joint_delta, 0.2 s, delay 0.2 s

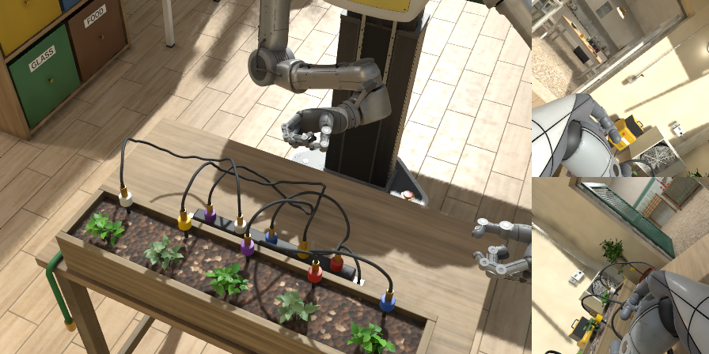R joints 18 0 -59 111 103 103 -27, 536 21 171, 100 9 -2, 9 -100 -4, 17, tips 16 27 122, 17 74 123, 7 47 80, -11 43 71. L joints 22 54 -3 81 124 -39 25, 725 412 267, 26 -96 -1, -96 -26 4, 17, tips 16 -27 122, 18 -74 123, 7 -47 80, -10 -44 71. Torso joints 743. Base. Camera 1452 369 1097, -62 -29 -72, -43 90 1

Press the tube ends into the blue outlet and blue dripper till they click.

R498499496508491504493500t500500500i500500500m500500500r500500500 L495504504508502500505499t499500500i500500500m500500500r500500499 B500500500
